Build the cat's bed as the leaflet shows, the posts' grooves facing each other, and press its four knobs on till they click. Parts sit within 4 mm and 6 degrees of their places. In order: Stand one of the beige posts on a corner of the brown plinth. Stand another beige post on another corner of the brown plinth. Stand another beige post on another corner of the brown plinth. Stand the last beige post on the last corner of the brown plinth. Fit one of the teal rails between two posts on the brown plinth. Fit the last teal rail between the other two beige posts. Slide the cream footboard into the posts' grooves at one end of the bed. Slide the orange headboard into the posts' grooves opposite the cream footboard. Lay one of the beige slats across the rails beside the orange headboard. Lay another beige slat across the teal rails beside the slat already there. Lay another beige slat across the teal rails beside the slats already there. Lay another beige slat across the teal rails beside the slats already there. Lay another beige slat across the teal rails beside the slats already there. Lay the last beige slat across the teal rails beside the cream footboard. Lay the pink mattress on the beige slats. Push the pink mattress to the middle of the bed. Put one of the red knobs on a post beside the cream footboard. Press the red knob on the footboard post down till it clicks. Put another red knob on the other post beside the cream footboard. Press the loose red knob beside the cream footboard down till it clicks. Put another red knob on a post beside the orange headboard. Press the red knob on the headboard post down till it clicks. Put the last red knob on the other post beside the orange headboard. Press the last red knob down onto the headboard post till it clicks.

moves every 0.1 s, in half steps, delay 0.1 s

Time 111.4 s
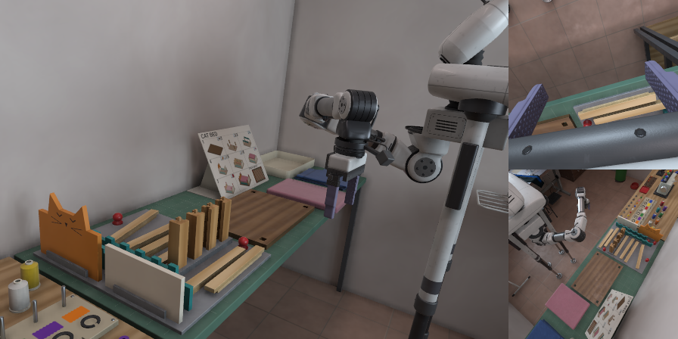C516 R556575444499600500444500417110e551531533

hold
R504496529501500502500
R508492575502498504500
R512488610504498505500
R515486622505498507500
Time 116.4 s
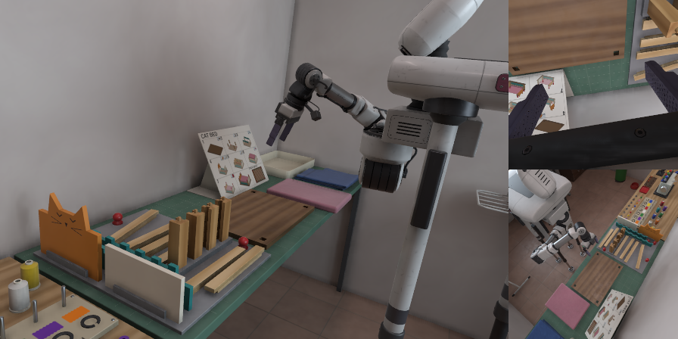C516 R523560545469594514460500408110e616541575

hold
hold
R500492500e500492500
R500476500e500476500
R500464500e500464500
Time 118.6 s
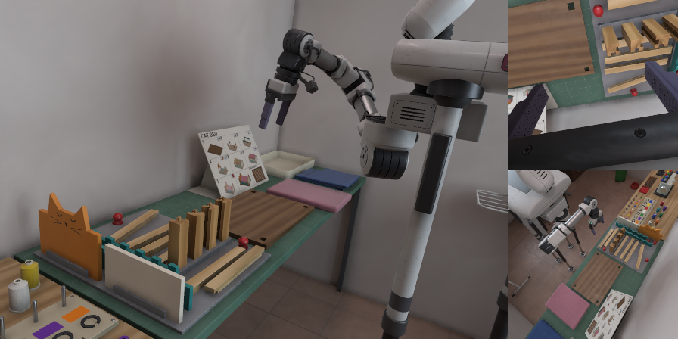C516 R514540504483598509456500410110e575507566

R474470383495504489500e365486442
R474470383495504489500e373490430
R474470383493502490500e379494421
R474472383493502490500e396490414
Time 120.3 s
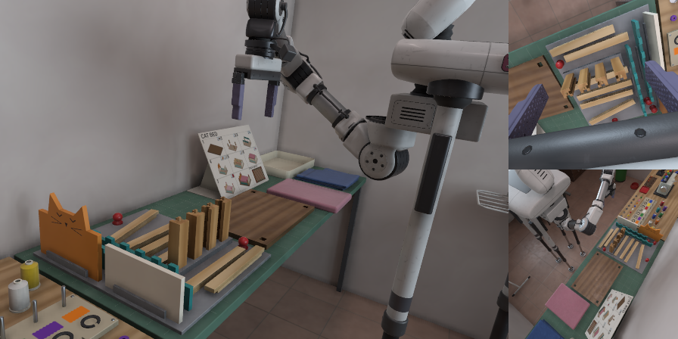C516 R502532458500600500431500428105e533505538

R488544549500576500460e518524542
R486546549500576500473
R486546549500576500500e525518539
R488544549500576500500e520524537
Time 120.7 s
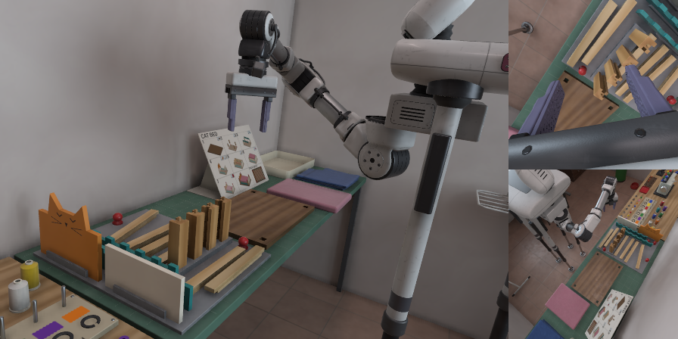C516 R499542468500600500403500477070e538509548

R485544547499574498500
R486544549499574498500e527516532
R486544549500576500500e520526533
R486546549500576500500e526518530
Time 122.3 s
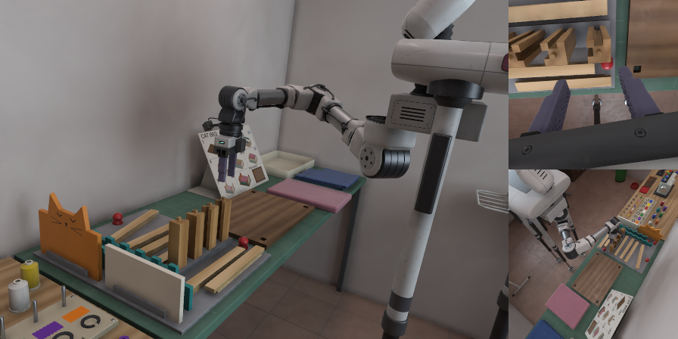C516 R487588511500600500542500591056e556527569

R498538505
hold
hold
hold
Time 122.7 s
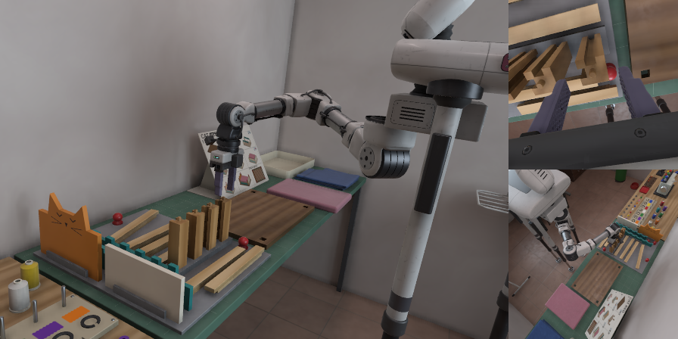C516 R487595512500600501548500588056e556529569

R499524498
R499550498
R500562500
R500560500
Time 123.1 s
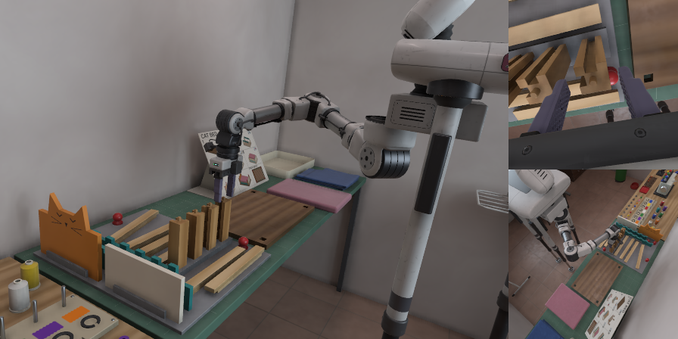C516 R486604512500600501548500588056e555533570

R502550499
R502540499
R500522500
hold
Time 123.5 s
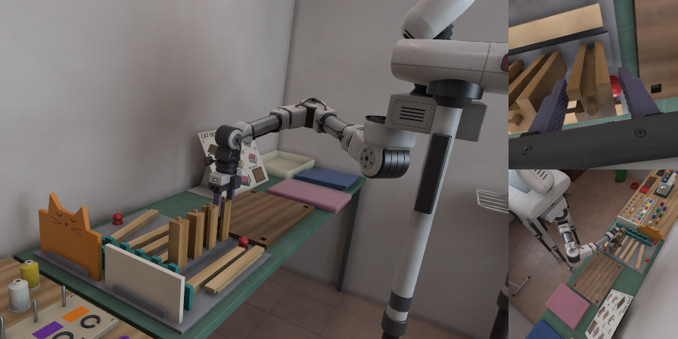C516 R487612512500600501548500588056e554537570

hold
R500500500500500500460
R500500500500500500460
R500500500500500500460
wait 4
R500500500500500500460
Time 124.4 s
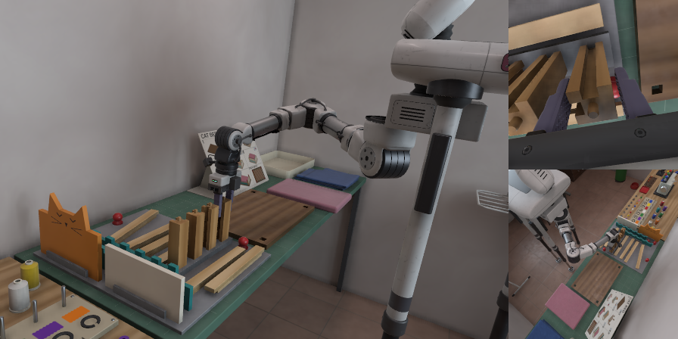C516 R487612512500600501548500588036e553537570

hold
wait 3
R500476500
R499448503
R502424514500496500500
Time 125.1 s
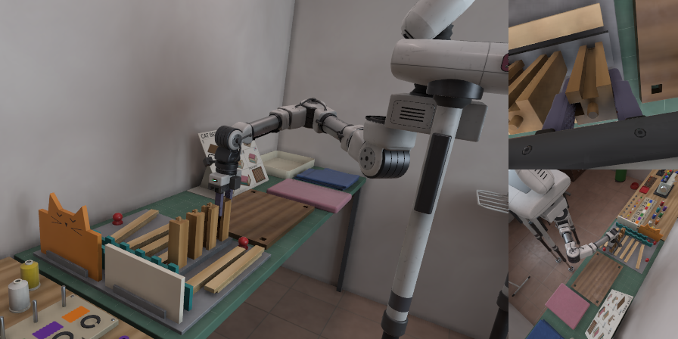C516 R486609512500600500548500588036e554534570

R507414532500488500500
R514422564500476500500e555480518
R520440594500466500500
R522460614500460500500
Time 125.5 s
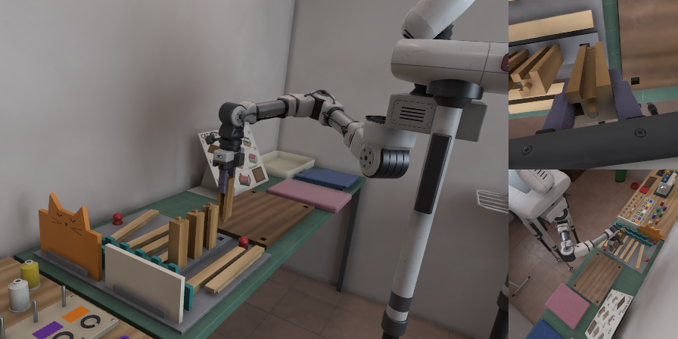C516 R489591525499600500532500595036e566529573

R526476622500458500500
R525490624500456500500
R525498624502454499500
R526500624502454499500
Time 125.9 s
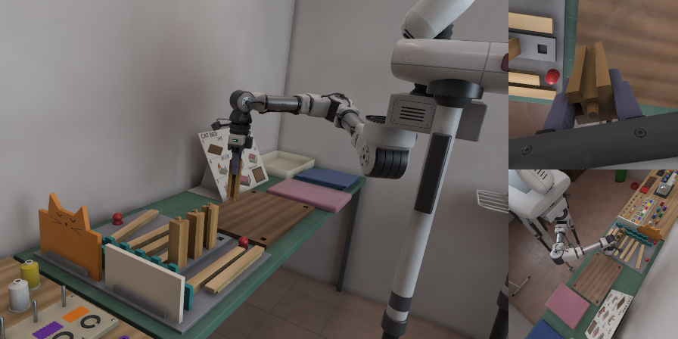C516 R494588548500600500505500600036e581533578

R526500624501454502500
R526500624501454502500
R526500624502454499500
R525500624502454499500
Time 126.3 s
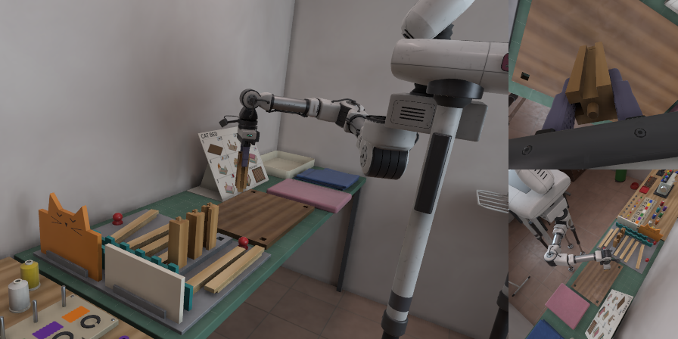C516 R500588575500600500471500596036e591537579

R525500624502454499500
R526502624502454499500
R526504624502454499500
R525508624501454502500
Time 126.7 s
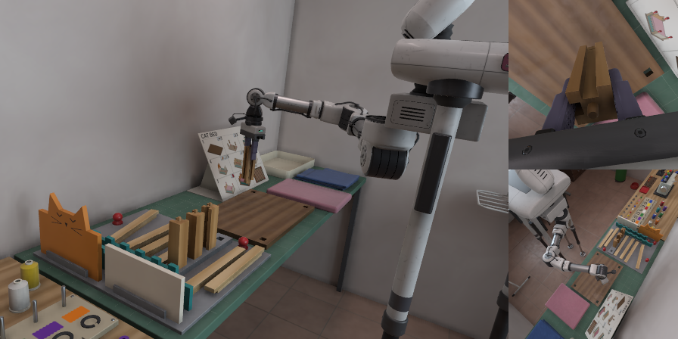C516 R505588603501600500440500580036e592539580

R524514622503454501500
R522530614502456499500
R520544602502462499500
R513554571503474501500
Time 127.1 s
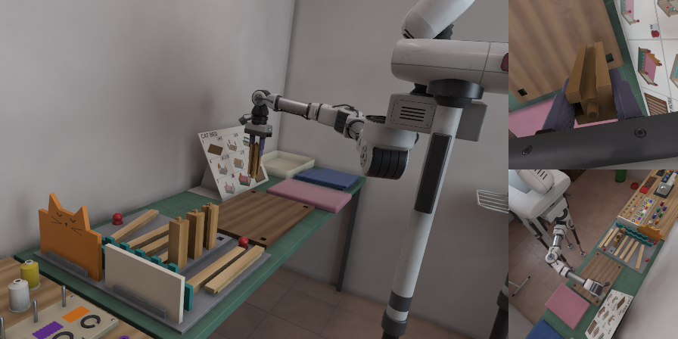C516 R511594631500600500416500554036e585544580

R505554537503484501500
R499534513
hold
hold
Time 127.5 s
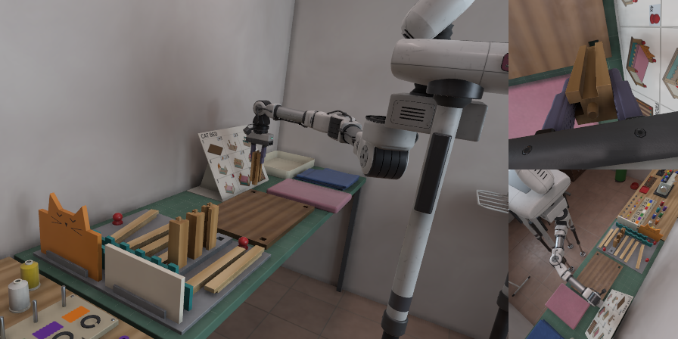C516 R512601636500600501412500548036e584548580

hold
R498518501
R497534499
R499538498
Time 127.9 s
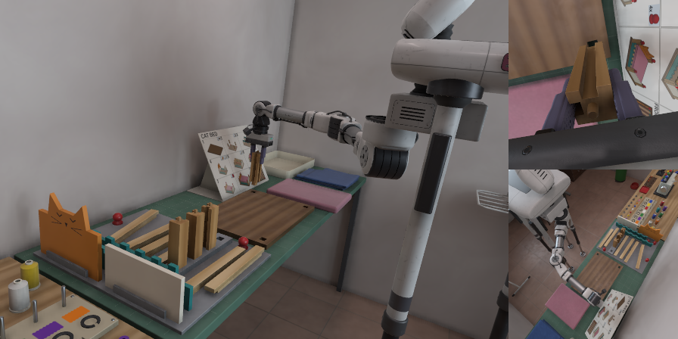C516 R512604636500600501412500548036e583549580

R500534500
R500528500
R500522500
R500520500
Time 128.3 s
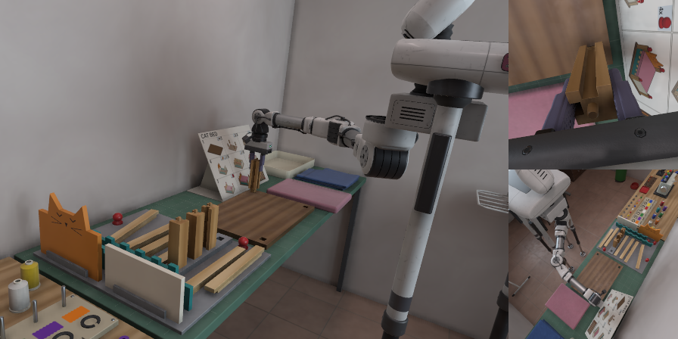C516 R512611636500600501412500548036e584552580

R498520501
hold
R500502500
R500500500500500500500
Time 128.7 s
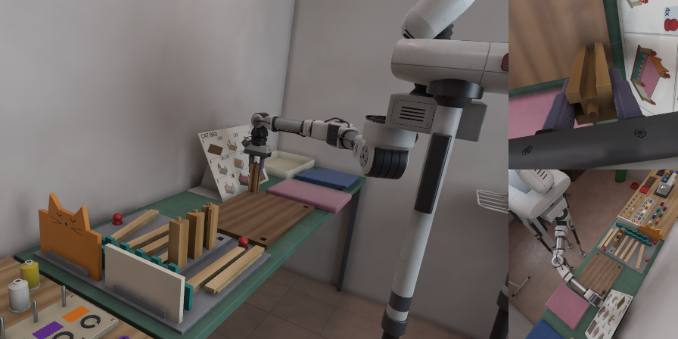C516 R512614636500600501412500548036e583554580

hold
hold
R500502500500500500518
hold
hold
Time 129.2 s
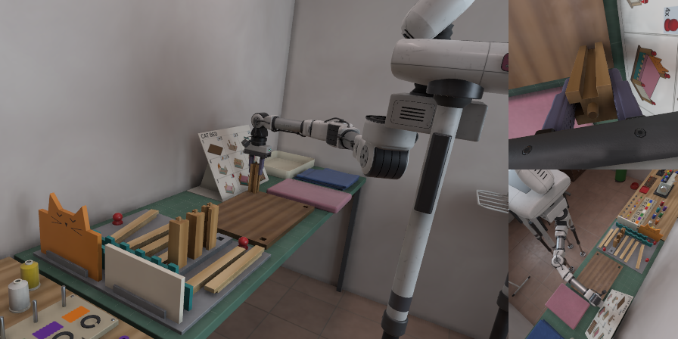C516 R512614636500600501412500548036e583554580

hold
hold
hold
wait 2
R501474502
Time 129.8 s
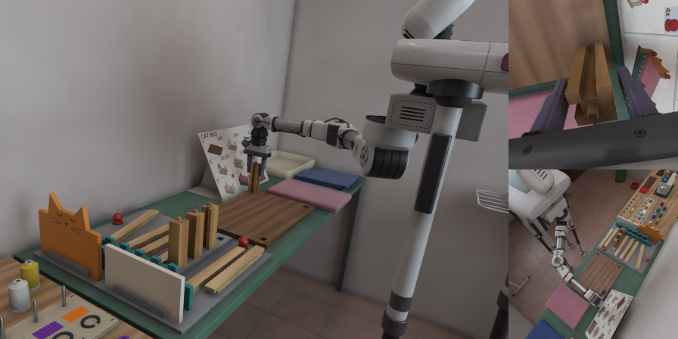C516 R512614636500600501412500548054e583554580

R501448502
R499422498
R499406492500500500503
R491406469
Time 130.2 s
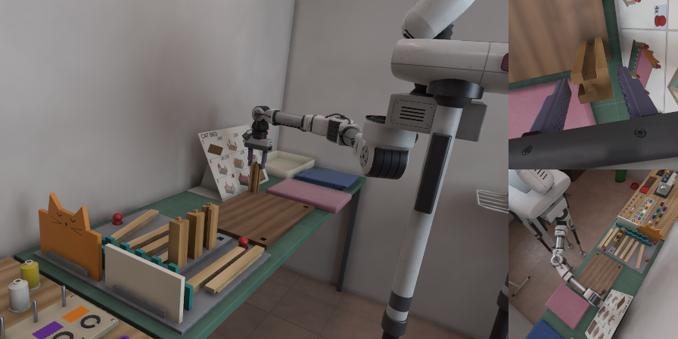C516 R512601636500600501412500548054e583546580

R486414441
R478436412
R474456392e526484500
R470474383
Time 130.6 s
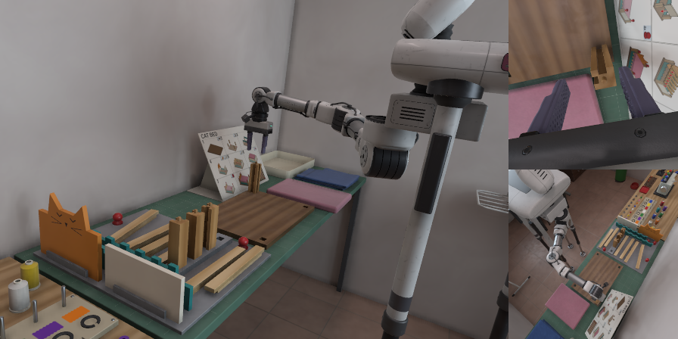C516 R508585621500600501412500548057e589539580

R471486380498500501500
R471494380
R470498378
R467500377
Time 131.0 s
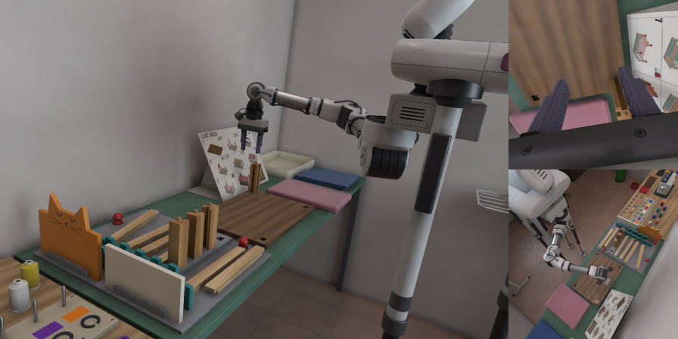C516 R502582595500600501412499548057e590537579

R469500376
R470498378
R470498378
R470498378
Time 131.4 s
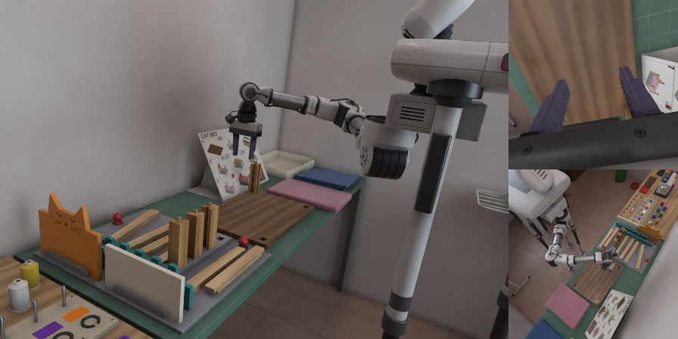C516 R496582568500600501412499548057e584535578

R471498380
R471498380
R471498380
R471500380
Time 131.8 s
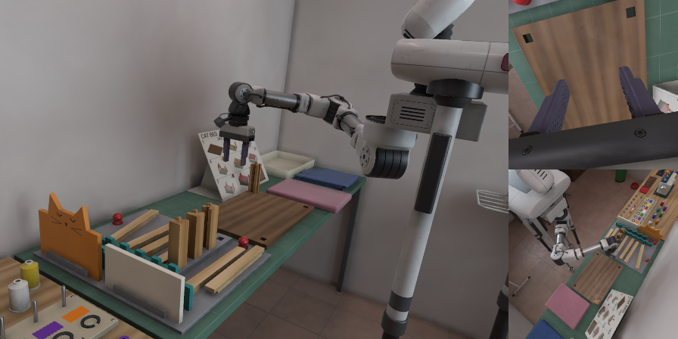C516 R489582542500600501412499548057e571532575

R471502380
R471506380
R470514383
R472528388
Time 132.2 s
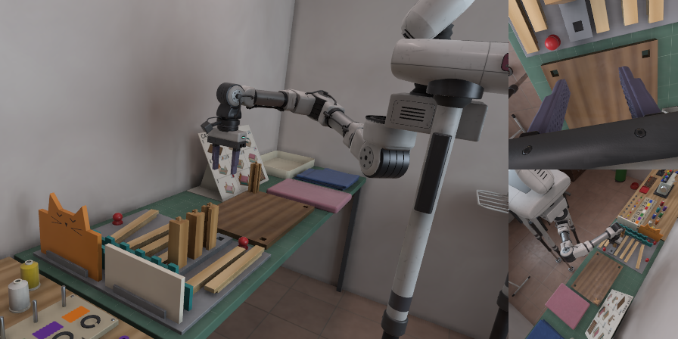C516 R482583512500600501412499548057e553530568

R478542401
R484552431
R491552465
R496534486
